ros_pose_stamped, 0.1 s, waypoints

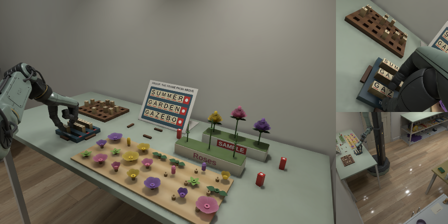R 148 334 45, 2 3 -100, 77 64 3, 6, tips 19 39 148, 21 74 150, 8 54 76, -13 52 67. Camera 351 -544 445, 22 90 -38, 97 -23 3
pose: {position: {x: 0.1485, y: 0.3344, z: 0.0450}, orientation: {x: 0.426, y: 0.905, z: 0.016, w: 0.002}}
gripper: {position: 0.0062}
thumb: {thumb_x: 0.0194, thumb_y: 0.0386, thumb_z: 0.1483}
index: {index_x: 0.0210, index_y: 0.0739, index_z: 0.1501}
middle: {middle_x: 0.0084, middle_y: 0.0539, middle_z: 0.0762}
ring: {ring_x: -0.0134, ring_y: 0.0517, ring_z: 0.0673}

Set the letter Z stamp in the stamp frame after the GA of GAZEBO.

pose: {position: {x: 0.1484, y: 0.3344, z: 0.0600}, orientation: {x: 0.422, y: 0.906, z: 0.016, w: 0.001}}
gripper: {position: 0.0074}
thumb: {thumb_x: 0.0194, thumb_y: 0.0373, thumb_z: 0.1483}
index: {index_x: 0.0202, index_y: 0.0749, index_z: 0.1500}
middle: {middle_x: 0.0084, middle_y: 0.0539, middle_z: 0.0772}
ring: {ring_x: -0.0134, ring_y: 0.0517, ring_z: 0.0683}
